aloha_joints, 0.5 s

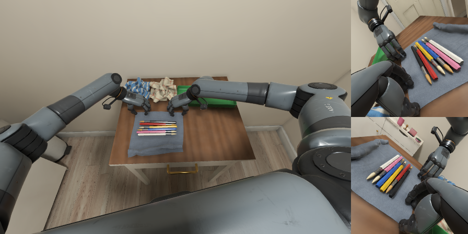R joints 48 58 -69 97 96 -39 -43, 540 -125 817, 1 4 -100, 23 97 4, 38, tips 17 20 124, 26 74 125, 6 74 125, -15 74 121. L joints 55 35 -61 67 104 -62 -72, 591 69 817, -1 -4 -100, 15 99 -4, 38, tips 17 -20 123, 26 -74 124, 6 -74 124, -15 -74 121. Torso joints 695. Base. Head -13 56. Camera 117 -16 1438, 54 -12 -83, -22 -98 0
[0.953, 0.610, -1.072, 1.176, 1.814, -1.085, -1.253, 0.40, 0.017, -0.020, 0.123, 0.026, -0.074, 0.124, 0.006, -0.074, 0.124, -0.015, -0.074, 0.121, 0.835, 1.006, -1.212, 1.700, 1.675, -0.678, -0.747, 0.39, 0.017, 0.020, 0.124, 0.026, 0.074, 0.125, 0.006, 0.074, 0.125, -0.015, 0.074, 0.121, 0.695, 0.000, 0.000, 0.000, -0.223, 0.985]

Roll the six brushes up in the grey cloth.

[0.950, 0.603, -1.073, 1.175, 1.813, -1.081, -1.252, 0.19, 0.018, -0.033, 0.121, 0.026, -0.067, 0.123, 0.006, -0.069, 0.123, -0.015, -0.067, 0.121, 0.834, 0.991, -1.214, 1.690, 1.672, -0.675, -0.748, 0.19, 0.018, 0.033, 0.122, 0.026, 0.066, 0.124, 0.006, 0.069, 0.123, -0.014, 0.068, 0.121, 0.695, 0.000, 0.000, 0.000, -0.223, 0.985]
